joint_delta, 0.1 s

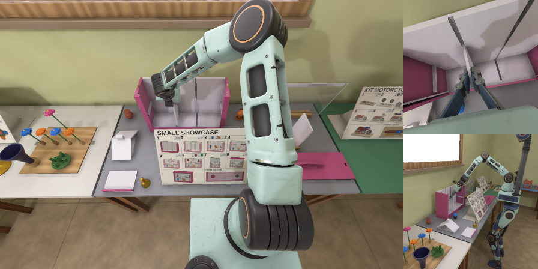R joints 2 54 47 102 82 -45 101, 606 274 201, 55 2 -84, 3 -100 0, 7. Torso joints 406. Base. Camera -9 134 810, 56 -1 -83, -1 -100 0

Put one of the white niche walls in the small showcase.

R474510484499462478569493 B500500500
